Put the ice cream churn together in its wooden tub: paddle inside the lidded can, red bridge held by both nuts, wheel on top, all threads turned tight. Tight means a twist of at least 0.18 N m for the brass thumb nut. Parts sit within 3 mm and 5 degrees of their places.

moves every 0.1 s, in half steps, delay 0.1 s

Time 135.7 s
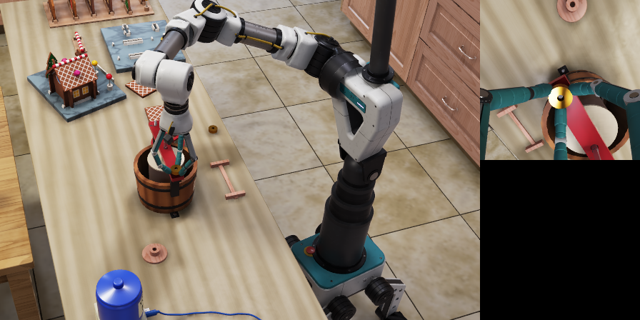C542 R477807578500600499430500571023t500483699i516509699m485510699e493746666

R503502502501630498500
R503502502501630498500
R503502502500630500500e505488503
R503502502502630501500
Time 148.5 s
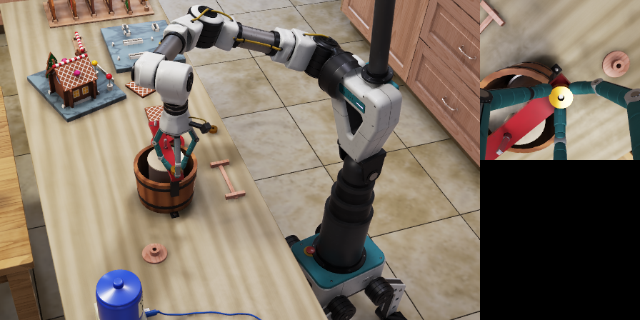C542 R477807578500600501416501446023t500483699i517509699m484509699e491751664

R503496499499636502500t500514495i484491494m518490493
R503498499500636500500t500516495i482490493m520489492
R502498501500636500500i480490493m521489492
R502498501500636500500
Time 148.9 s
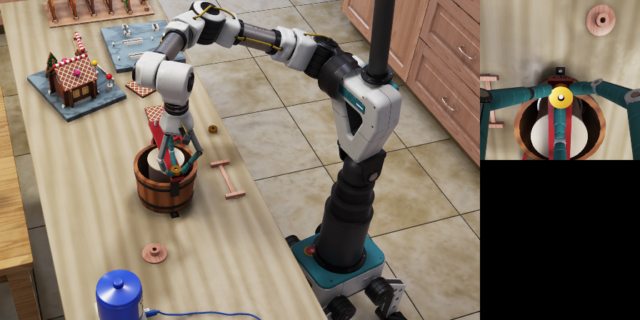C542 R478807578500600500403500526023t500483699i516510699m484509699e492748665

R502496501502636501500t500511497i486494496m514492495e507482500
R502498501502636501500t500513496i484493495m516491494
R502498501500638500500t500515495i482491494m518490493
R502498501500638500500t500516494i480490492m520488491
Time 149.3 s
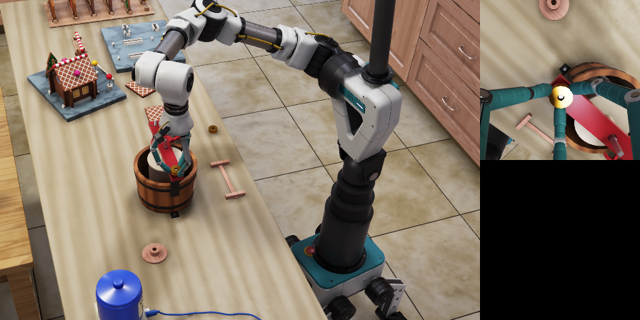C542 R478807578500600500454500589024t500483699i517510699m484509699e493745665

R501498503500636500500
R503498502502636501500i480490493e507486500
R503496502502636501500t500516495m521489492
R503496502500636500500
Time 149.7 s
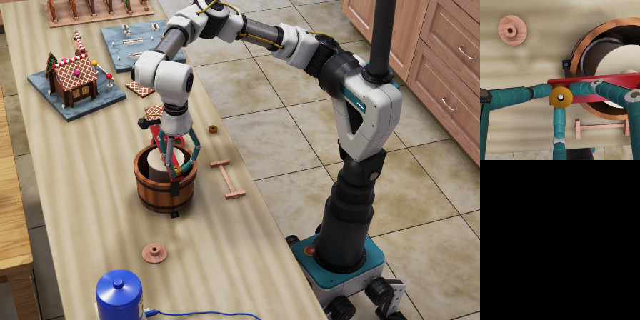C542 R477807578500600500535500594023t500483699i516509699m484508699e494742666

R503496502500636500500e509482501
R503498502500636500500
R505498503502636501500
R503498502500636500500e512478495
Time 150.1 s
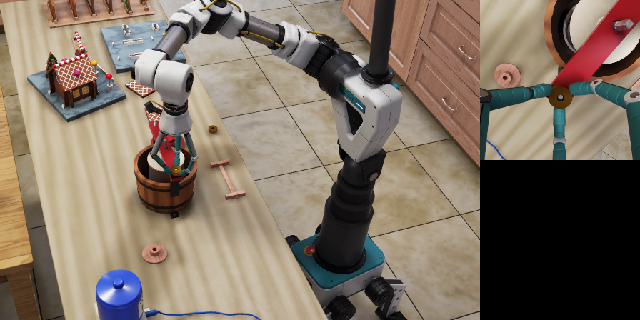C542 R477807578500600500593500537023t500483699i516509699m484508699e496739666

R506498501500636500500
R506498501500636500500
R506498501500636500500
R504498500501636498500
